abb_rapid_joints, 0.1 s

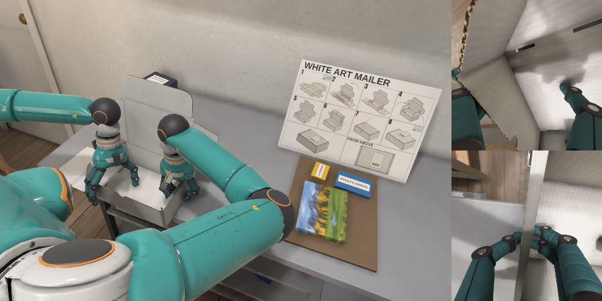R joints 64 40 -60 99 -113 93 149, 433 -110 833, 1 -1 -100, -14 99 -1, 5, tips 0 -15 144, 12 10 146, -12 5 142. L joints 67 37 -66 97 -98 90 46, 379 67 830, -21 -5 -98, 89 -42 -17, 108, tips 0 64 145, 12 -62 147, -12 -60 147. Torso joints 485. Base. Camera -47 -401 1503, 71 24 -67, 37 -93 5
T_ROB_R: MoveAbsJ [63.6,39.7,-59.8,99.3,-113.0,93.2,149.0], vmax, fine, tool0;
T_ROB_R: g_MoveTo 5.2;
T_ROB_R: Set_thumb [0.0,-14.7,144.4];
T_ROB_R: Set_index [11.5,10.1,145.6];
T_ROB_R: Set_middle [-11.5,5.2,142.0];
T_ROB_L: MoveAbsJ [67.5,36.9,-65.6,96.9,-98.4,90.4,45.5], vmax, fine, tool0;
T_ROB_L: g_MoveTo 108.2;
T_ROB_L: Set_thumb [0.0,64.2,145.4];
T_ROB_L: Set_index [11.5,-61.7,146.5];
T_ROB_L: Set_middle [-11.5,-60.5,146.7];
Set_torso [484.9];
Set_base [0.0,0.0,0.0];

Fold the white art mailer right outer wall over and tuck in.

T_ROB_R: MoveAbsJ [63.6,39.8,-59.7,99.4,-113.1,93.2,149.0], vmax, fine, tool0;
T_ROB_R: g_MoveTo 8.9;
T_ROB_R: Set_thumb [0.0,-16.0,144.2];
T_ROB_R: Set_index [11.5,13.1,145.6];
T_ROB_R: Set_middle [-11.5,8.2,142.0];
T_ROB_L: MoveAbsJ [67.4,35.7,-66.4,94.3,-96.8,91.7,44.3], vmax, fine, tool0;
T_ROB_L: g_MoveTo 92.6;
T_ROB_L: Set_thumb [0.0,50.3,147.3];
T_ROB_L: Set_index [11.5,-60.0,147.0];
T_ROB_L: Set_middle [-11.5,-59.8,146.4];
Set_base [0.0,0.1,0.0];
